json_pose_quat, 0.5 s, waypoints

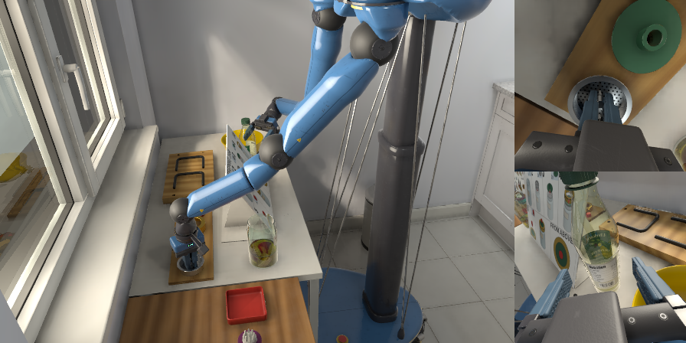R 344 -435 139, 60 70 -40, 76 -65 0, 94. L 614 201 30, 4 -10 -99, -91 -42 0, 11. Base. Camera 444 1197 925, -5 -86 -50, -99 10 -6
{"right": {"position": [0.344, -0.435, 0.139], "rotation": [0.230, -0.760, -0.349, -0.497], "gripper": 0.094}, "left": {"position": [0.614, 0.201, 0.030], "rotation": [0.029, 0.843, -0.536, 0.043], "gripper": 0.011}, "base": [0.000, 0.000, 0.000]}

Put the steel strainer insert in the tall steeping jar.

{"right": {"position": [0.345, -0.472, 0.155], "rotation": [0.190, -0.785, -0.363, -0.465]}, "left": {"position": [0.602, 0.201, 0.069], "rotation": [0.030, 0.843, -0.536, 0.043], "gripper": 0.007}}
